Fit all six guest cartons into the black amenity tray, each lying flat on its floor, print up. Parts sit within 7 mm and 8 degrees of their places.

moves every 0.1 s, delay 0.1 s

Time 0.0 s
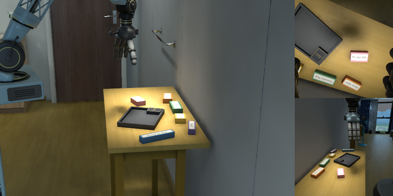C518 R472621785500600500457500590153t500408676i530590678m500590678r470590678e413490707

hold
R502501498500501500500t500503500i500497500m500497500r500497500
R506504496500502500500t500507500i500493500m500493500r500493500
R514510492500503500500t500510500i500490500m500490500r500490500
R522516488500504500500t500510499i500490499m500490499r500490499
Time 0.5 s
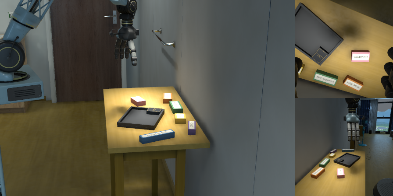C518 R473622784500600500458500591149t500413677i530585679m500585679r470585679e413490707

R527520484500505500500t500509499i500490499m500490499r500490499
R528522483500505500500t500508500i500490500m500490500r500490500
R529522483500505500500t500507500i500490500m500490500r500490500
R530522483500506499500t500507500i500489500m500489500r500489500
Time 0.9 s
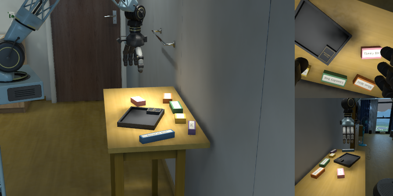C518 R484631778499600500465500594125t500424676i530572678m500572678r470572678e420495707

R529522482500506499500t500507500i500488500m500488500r500488500
R529521483500505499500t500507499i500488500m500488500r500488500
R529522483500505500500t500508499i500495500m500495500r500495500
R529522483500505500500t500509499i500495500m500495500r500495500
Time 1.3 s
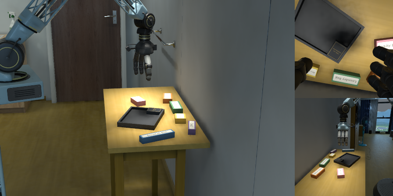C518 R497640770500600500473500596103t500432676i530558678m500558678r470558678e429501706

R529522482500505499500t500509500i500496500m500496500r500496500
R529522482500506499500i500499500m500499500r500499500
R529522483500506500500t500505501i500495500m500495500r500495500
R530522483500505499500t500499500i500498500m500498500r500498500
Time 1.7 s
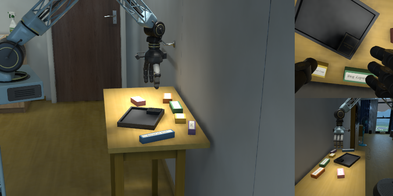C518 R509649763499600500481500598092t500440676i530555678m500555678r470555678e437509705

R529522482500505499500t500502500
R528521483500505499500t500502500i500499500m500499500r500499500
R529521483500505499500t500512500i500495500m500495500r500495500
R530522483500505499500t500501500i500501500m500501500r500501500
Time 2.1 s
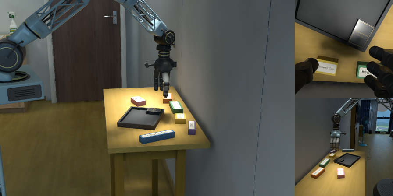C518 R522659756500600500488500599088t500442676i530552678m500552678r470552678e446518704

R529522483500506500500t500501500i500501500m500501500r500501500
R529522483500506500500
R527521484500505499500i500501500m500501500r500501500
R524518486500505499500
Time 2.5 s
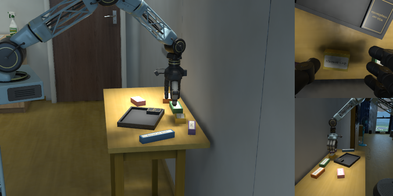C518 R534668749499600500496500600084t500445676i530552678m500552678r470552678e454528702

R519513489500505499500
R512509493
R506505496500501499500
hold
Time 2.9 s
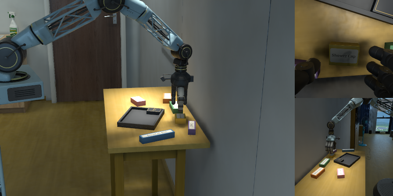C518 R541673745500600500502500600084t500445676i530552678m500552678r470552678e458536701

hold
R500501500
R501511501500501500500
R501522502
R501528502
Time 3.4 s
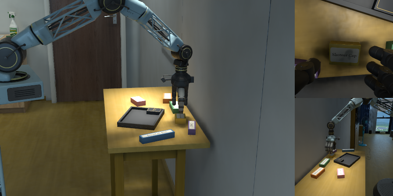C518 R542675744500600500502500600085t500445676i530552678m500552678r470552678e459537702

R500526501t500501500i500498500m500498500r500498500
R500519500t500505500i500495500m500495500r500495500
R500513500
Rt500505500i500495500m500495500r500495500
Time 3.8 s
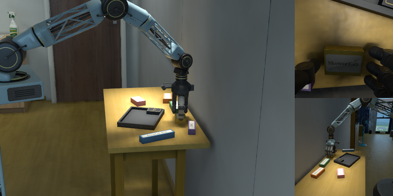C518 R542686745500600500503500600082t500446676i530551678m500551678r470551678e462544703

R499501500501500500500t500505500i500495500m500495500r500495500
Rt500505500i500495500m500495500r500495500
R500500500t500505500i500495500m500495500r500495500
Rt500501500i500499500m500499500r500499500
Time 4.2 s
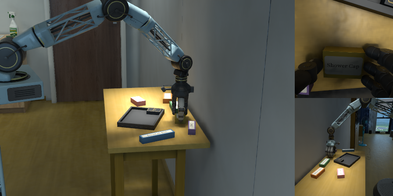C518 R542687745500600500503500600072t500450676i530545678m500546678r470545678e462545703

Rt500504499i500499500m500499500r500499500
R500499500t500507499i500498500m500498500r500498500
R500494500
R500487500500501500500i500497499m500496499r500497499
R498478500500504500500i500496499
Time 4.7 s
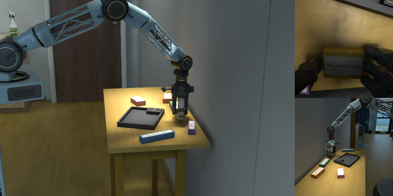C518 R542686745500600500503500600071t500452676i530545678m500545678r470545678e462544703

R496473500500508500500
R491479502500513500500i500497500m500497500r500497500
R488489503500517500500
R486497503500518500500
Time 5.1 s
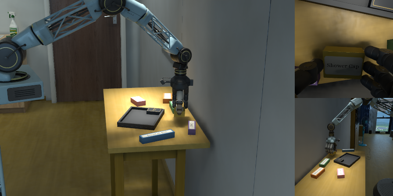C518 R540677745500600501514499599070t500452676i530544678m500545678r470544678e459537703

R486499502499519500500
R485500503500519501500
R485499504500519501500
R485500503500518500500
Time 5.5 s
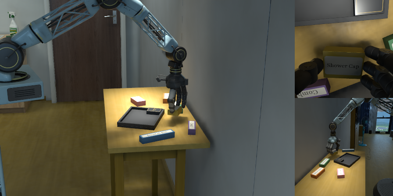C518 R534676747500600500541500591070t500452676i530545678m500545678r470544678e455532707

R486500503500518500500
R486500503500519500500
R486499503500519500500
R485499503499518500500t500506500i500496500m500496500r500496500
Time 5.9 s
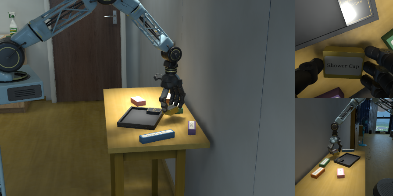C518 R528676748500600501564499577068t500453676i530544678m500544678r470544678e451528712

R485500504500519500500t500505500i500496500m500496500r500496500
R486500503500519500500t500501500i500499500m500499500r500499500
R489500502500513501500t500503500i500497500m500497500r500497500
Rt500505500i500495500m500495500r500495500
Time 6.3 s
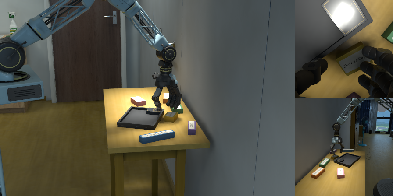C518 R522676749500600500583499556058t500459676i530540678m500540678r470540678e447525717

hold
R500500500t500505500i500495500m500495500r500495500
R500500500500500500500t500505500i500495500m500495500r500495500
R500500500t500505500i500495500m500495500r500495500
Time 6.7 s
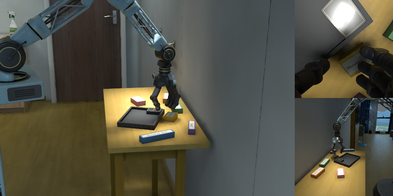C518 R521676749500600500585500552050t500463676i530535678m500536678r470535678e447524718

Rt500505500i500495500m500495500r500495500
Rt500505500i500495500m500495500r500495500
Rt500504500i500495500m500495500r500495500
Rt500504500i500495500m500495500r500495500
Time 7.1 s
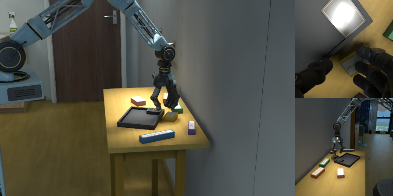C518 R521676749500600500585500552038t500468676i530529678m500530678r470529678e447524718

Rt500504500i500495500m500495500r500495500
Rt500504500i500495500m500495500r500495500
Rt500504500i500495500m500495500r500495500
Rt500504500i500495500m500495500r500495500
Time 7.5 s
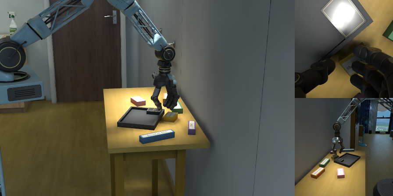C518 R521676749500600500585500552028t500473676i530523678m500524678r470523678e447524718

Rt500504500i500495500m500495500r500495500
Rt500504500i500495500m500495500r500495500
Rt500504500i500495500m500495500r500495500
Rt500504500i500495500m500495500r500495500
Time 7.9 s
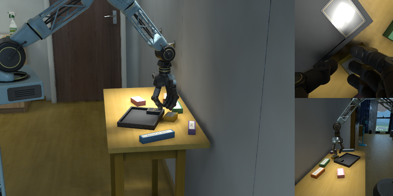C518 R521676749500600500585500552018t500477675i530518678m500518678r470518678e447524718

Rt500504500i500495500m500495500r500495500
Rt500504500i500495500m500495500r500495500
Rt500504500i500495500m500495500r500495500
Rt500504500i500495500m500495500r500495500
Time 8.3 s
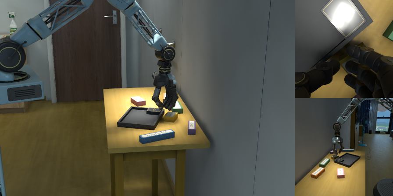C518 R521676749500600500585500552008t500482675i530512678m500512678r470512678e447524718

Rt500501500i500504500m500504500r500504500
R501500500500497500500t500496500i500509500m500509500r500509500
R502500500500493500500t500492500i500513500m500512500r500513500
R505500501500488500500t500489500i500513500m500512500r500513500
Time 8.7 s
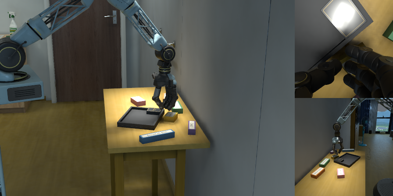C518 R521676749500600500585500553006t500484675i530513678m500513678r470512678e447524717

R508501501500484500500t500488500i500512500m500512500r500512500
R510502501500482500500t500488500i500512500m500512500r500512500
R510502501500482500500t500488500i500512500m500512500r500512500
R511501501500482500500t500487500i500512500m500512500r500512500
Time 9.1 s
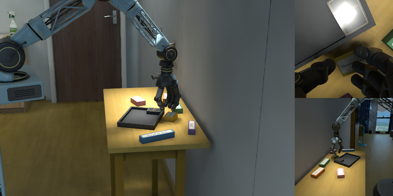C518 R524677750500600500571500570033t500471676i530527678m500527678r470527678e449527715

R511500501500482500500t500487500i500512500m500512500r500512500
R509501501500481500500t500487500i500511500m500512500r500511500
R508501502500482500500t500488500i500511500m500512500r500511500
R506501501500485500500t500488500i500511500m500512500r500512500
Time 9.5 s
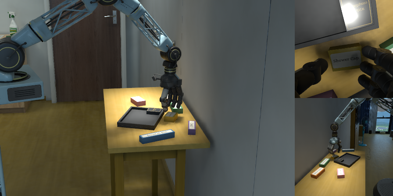C518 R528677751500600500550500587061t500457676i530542678m500541678r470541678e452530712

R504502501501490500500m500508500
R502502500501495500500i500505500r500505500
R500501499500498499500t500497500
hold
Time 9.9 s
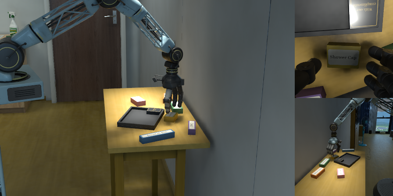C518 R530678751499600500535500594083t500446676i530552678m500552678r470552678e454532709

R499499500500500500500
hold
R501501500
R500507501
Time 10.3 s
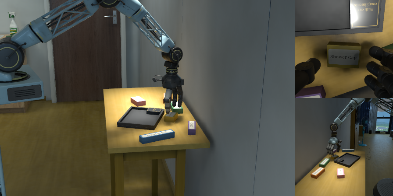C518 R530678751500600500535500594084t500445676i530553678m500553678r470553678e454532709

R500515501
R500519500
R500518500t500501500i500499500m500499500r500499500
R500514500t500505500i500496500m500496500r500496500
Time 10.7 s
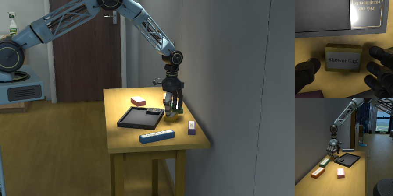C518 R530683751500600500535500594084t500445676i530553678m500553678r470553678e456535710

R500509500i500495500m500495500r500495500
R500504500t500505500i500495500m500495500r500495500
Rt500505500i500495500m500495500r500495500
Rt500505500i500495500m500495500r500495500
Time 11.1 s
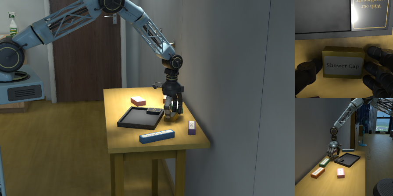C518 R530687751500600500535500594076t500449676i530548678m500548678r470548678e457538711

Rt500505500i500495500m500495500r500495500
Rt500499500i500500499m500500499r500499500
Rt500503500i500499500m500499500r500499500
Rt500507500i500498500m500498500r500498500
R500495500t500507499m500497500
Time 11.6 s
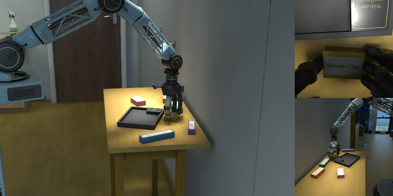C518 R530687751500600500535500594072t500451676i530546678m500546678r470545678e457538711

R500489500500501500500t500507499i500496499r500497499
R499479500500503500500m500496499r500496499
R497473500500507500500
R494478500500512500500i500496500m500496500
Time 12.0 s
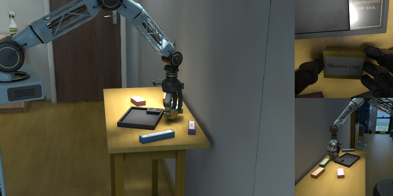C518 R530681751500600500537500593070t500452676i530545678m500545678r470545678e456535711

R491488501500516500500
R489496502500518501500
R488498502500518501500
R488499500499518500500
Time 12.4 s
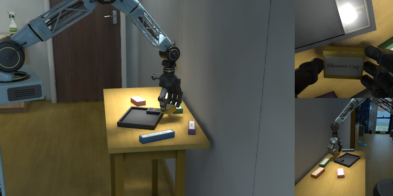C518 R526677751500600500558500581070t500452676i530545678m500545678r470545678e451529713

R488500501499518500500
R488500501500518500500
R488500501500518500500
R488500501500518500500
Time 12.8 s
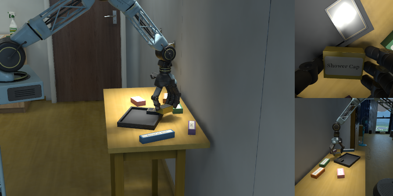C518 R521677752500600500578500563070t500452676i530545678m500545678r470545678e448526717

R488500502500518500500
R488500501500518500500
R488499500500518500500
R487499501500518500500
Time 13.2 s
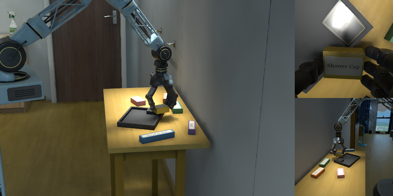C518 R516677752500600500592500540070t500452676i530545678m500545678r470545678e444523721

R488500501500518500500
R488500501500518501500
R489500501500518500500
R488499502500518500500
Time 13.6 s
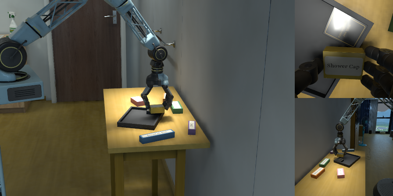C518 R511677753500600500599500514070t500452676i530545678m500545678r470545678e441520725

R487499502499518500500
R489500501499518500500
R490501500500517500500
R493501501500514500500
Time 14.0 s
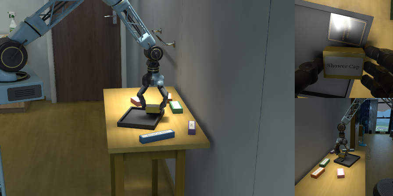C518 R506677753500600500599500488070t500452676i530545678m500545678r470545678e437518730

R496501500500510500500
R498501501500505500500
R499501500500502500500
hold
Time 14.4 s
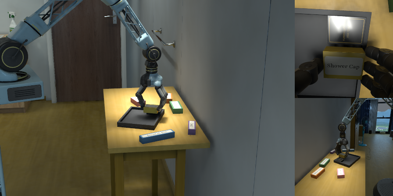C518 R505677753500600500597500475070t500452676i530545678m500545678r470545678e435518732

hold
R500502499
R499504499
R499507499
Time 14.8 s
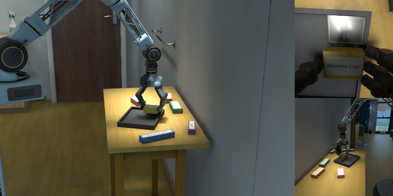C518 R504678753500600500597500475070t500452676i530545678m500545678r470545678e435518732

R499509500
R500511500
R501510500
R502507502
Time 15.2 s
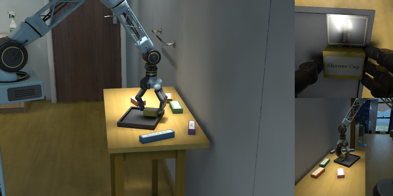C518 R504682753500600500597500475070t500452676i530545678m500545678r470545678e437520733

R503505503t500505500i500498500m500497500r500498500
R502504502t500502500i500499500m500499500r500499500
R501504500t500499500i500501500m500501500r500501500
hold
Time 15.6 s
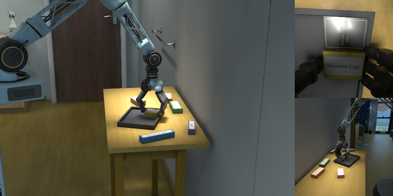C518 R505684754500600500597500475071t500452676i530545678m500546678r470545678e438523733

Rt500499500i500501500m500501500r500501500
Rt500499500i500501500m500501500r500501500
Rt500497500i500503500m500503500r500503500
Rt500496500i500504500m500504500r500504500
Rt500497500
Rt500499500
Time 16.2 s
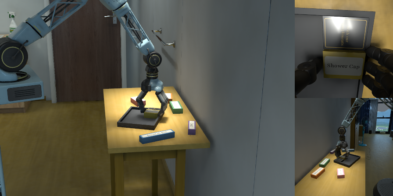C518 R505684754500600500597500475077t500449676i530548678m500549678r470548678e438523733

R500494500
R500487500
R500481500
R499479500i500501500r500501500
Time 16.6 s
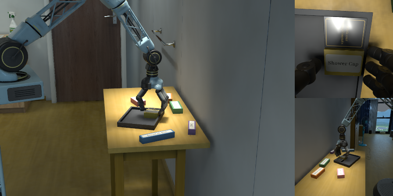C518 R505681754500600500597500475080t500447676i530550678m500550678r470550678e437521733

R503483497500499500500t500496500i500504500m500504500r500505500
R508491492t500495500i500505500m500505500
R518498482500498501500
R527500472500497501500
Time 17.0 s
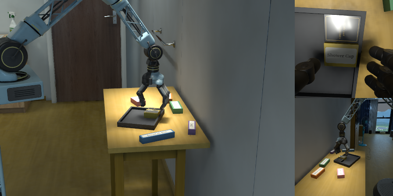C518 R507675752500600500597500476086t500444676i530554678m500554678r470554678e435518731

R534500465500497500500t500499500
R536500464500497500500
R536500464500497500500
R536500463500497500500
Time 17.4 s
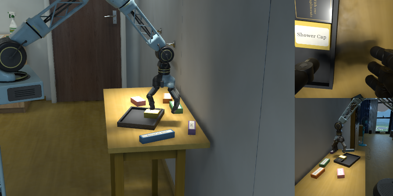C518 R522675738499600500598501481089t500443676i530555678m500555678r470554678e443522722

R535500463500497499500
R536500464500497499500
R533502467500497500500
R530503470500497500500
